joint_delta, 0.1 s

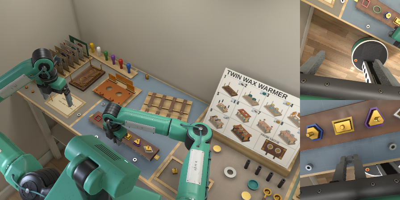R joints 87 -5 -88 91 -93 92 -67, 455 174 55, 0 0 -100, -30 -96 0, 16. L joints 133 74 -96 117 -62 115 -132, 404 397 314, 0 0 -100, 0 -100 0, 110. Torso joints 551. Base. Camera -198 -264 1166, 63 26 -73, 37 -93 -1

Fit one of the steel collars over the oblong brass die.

R520509516474519515390484 L500499500499500500500500 B500500500
